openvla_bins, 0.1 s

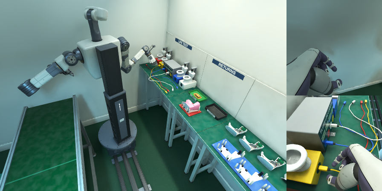R 162 -379 1786, 52 39 76, 26 78 -57, 12, tips 15 28 124, 15 66 126, 7 43 74, -10 40 66, -21 39 60. L -716 -214 1513, 53 47 71, 45 55 -70, 12, tips 15 -28 124, 15 -65 125, 6 -44 74, -10 -40 66, -22 -39 59. Base. Camera 894, -2 -78 -63

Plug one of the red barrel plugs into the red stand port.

120 125 126 126 112 110 32 128 128 128 128 128 128 128 128 128 128 128 128 128 128 128 128 128 128 128 128 128 31 128 128 128 128 128 128 128 128 128 128 128 128 128 128 128 128 128 128
